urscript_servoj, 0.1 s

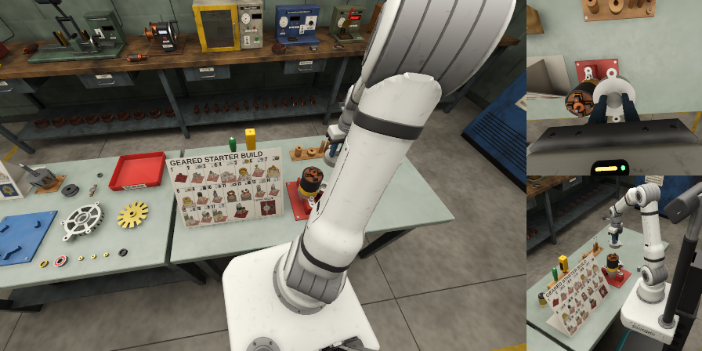R joints 37 16 118 0 46 -32, 412 -265 252, 1 -1 -100, -9 -100 1, 27. Torso joints 559. Base. Head -15 53. Camera -5 131 782, 58 -15 -80, -26 -97 0
servoj([0.6442, 0.2746, 2.0602, -0.0021, 0.7975, -0.5570])
rq_move(192)
set_torso([0.559])
set_base([0.000, 0.000, 0.0000])
set_head([-0.2606, 0.9256])

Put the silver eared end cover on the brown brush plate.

servoj([0.5646, 0.1511, 2.1613, 0.0085, 0.8231, -0.4672])
rq_move(255)
set_base([0.000, 0.000, 0.0005])
set_head([-0.2594, 0.9247])
